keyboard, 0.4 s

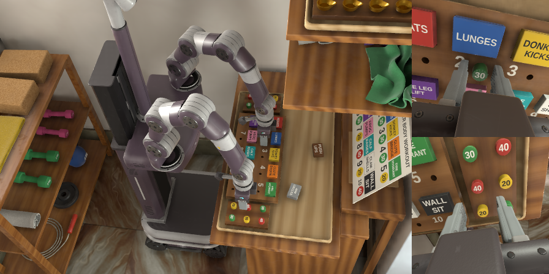R -19 1568 828, -1 100 1, -17 1 -99, 47. L 76 1619 1132, -1 100 0, -17 0 -99, 36. Base. Camera 2443, -8 81 58, 99 10 0

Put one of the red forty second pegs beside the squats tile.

L> r7 x1
